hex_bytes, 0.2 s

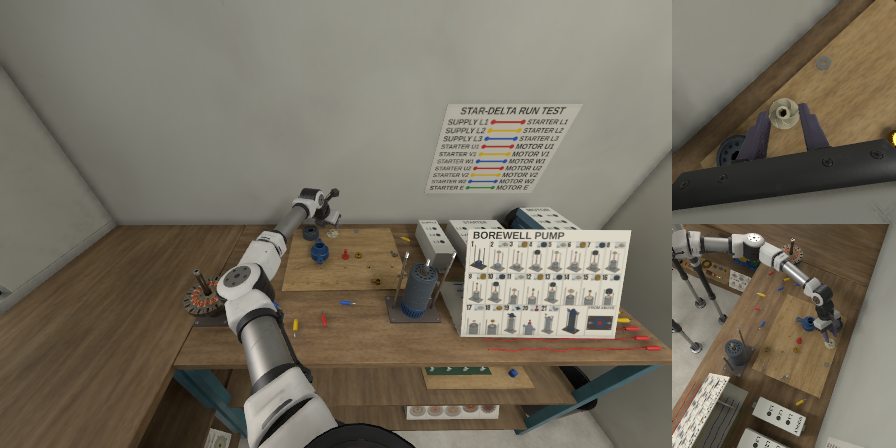R -17 546 741, 28 82 50, 87 1 -50, 36. Base. Camera 624, 0 59 80, 100 0 0

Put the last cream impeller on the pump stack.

7EF7B689F800800800AC9800800800
